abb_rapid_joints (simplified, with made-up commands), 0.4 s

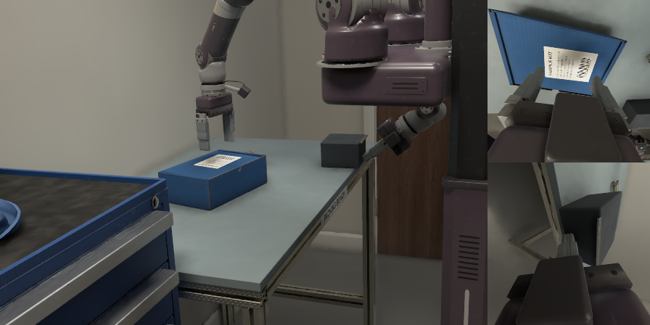R joints 100 69 45 87 -89 -49 -118, 197 -382 804, 78 9 -62, 61 8 79, 0. L joints -28 55 31 53 0 41 19, 498 -42 912, 0 0 -100, -14 -99 0, 94. Torso joints 824. Base. Camera -290 1282 1266, 46 -85 -26, -89 -46 -6
T_ROB_R: MoveAbsJ [99.8,69.0,44.7,87.4,-88.7,-48.9,-117.7], v10, fine, tool0;
T_ROB_R: g_MoveTo 0.0;
T_ROB_L: MoveAbsJ [-27.5,54.6,30.8,53.4,0.1,40.9,19.3], v10, fine, tool0;
T_ROB_L: g_MoveTo 93.7;
Set_torso [823.9];
Set_base [0.0,0.0,0.0];

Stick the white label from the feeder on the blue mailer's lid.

T_ROB_R: MoveAbsJ [96.6,67.9,45.6,88.1,-85.6,-50.3,-118.1], v40, fine, tool0;
T_ROB_R: g_MoveTo 5.0;
T_ROB_L: MoveAbsJ [-27.4,55.0,30.6,53.1,0.2,41.2,19.2], v10, fine, tool0;
T_ROB_L: g_MoveTo 94.0;
